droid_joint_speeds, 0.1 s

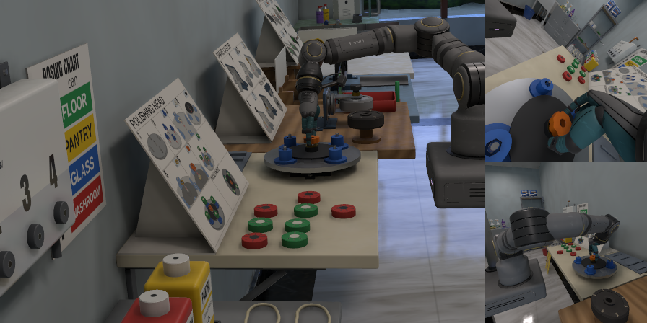R joints 76 71 87 99 142 -68 111, 457 -44 78, 0 -1 -100, 14 99 -1, 30, tips 12 10 104, 13 68 105, 5 37 57. Torso joints 535. Base. Camera 309 1897 581, 16 -95 -27, -99 -15 -6

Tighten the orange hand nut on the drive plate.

[-0.80, 0.19, -0.05, -0.89, -0.12, -1.30, -1.53, 0.62, 0.000, 0.000, 0.000, 0.000, 0.000, 0.000, 0.000, 0.000, 0.014, 0.000, 0.000, 0.000, 0.00]
